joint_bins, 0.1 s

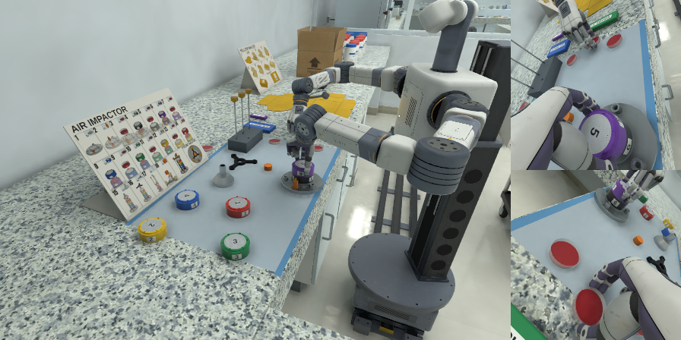R joints 82 57 -86 109 105 -57 -35, 487 -155 17, 0 0 -100, 17 99 0, 52, tips 15 12 124, 24 78 126, 6 78 125, -10 40 66, -21 39 59. L joints 92 59 -90 106 114 -61 -39, 497 184 68, 0 0 -100, -17 99 0, 73, tips 15 -3 124, 24 -91 126, 7 -91 125, -10 -42 56, -22 -41 51. Torso joints 549. Base. Camera 589 1097 567, 6 -87 -49, -100 -7 0

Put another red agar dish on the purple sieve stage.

128 128 128 128 128 128 128 89 128 133 127 128 126 128 128 125 127 128 128 127 128 128 127 128 128 128 128 128 128 128 219 128 128 128 128 128 128 128 128 128 128 128 130 128 128 129 128 128 128 128
